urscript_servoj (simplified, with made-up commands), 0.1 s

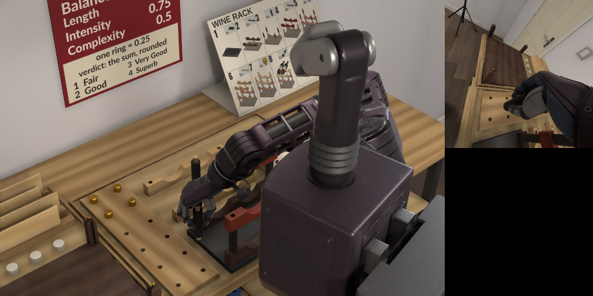R joints 60 62 -89 123 -135 43 -149, 417 -136 191, 0 0 -100, 74 67 0, 13, tips 13 25 104, 20 49 105, 5 53 105, -8 34 49, -17 34 44. Torso joints 865. Base. Camera -299 670 1209, 50 -62 -61, -78 -62 -1
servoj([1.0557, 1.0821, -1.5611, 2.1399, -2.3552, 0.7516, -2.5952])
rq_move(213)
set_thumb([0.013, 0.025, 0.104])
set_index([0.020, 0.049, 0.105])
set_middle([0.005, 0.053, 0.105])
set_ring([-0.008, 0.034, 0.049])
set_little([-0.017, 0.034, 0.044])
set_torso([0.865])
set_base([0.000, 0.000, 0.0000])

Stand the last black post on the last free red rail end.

servoj([1.1026, 1.2507, -1.5324, 2.2471, -2.2688, 0.7724, -2.6029])
rq_move(255)
set_thumb([0.014, 0.040, 0.100])
set_index([0.019, 0.043, 0.103])
set_middle([0.005, 0.045, 0.102])
set_ring([-0.008, 0.035, 0.049])
set_little([-0.017, 0.034, 0.043])
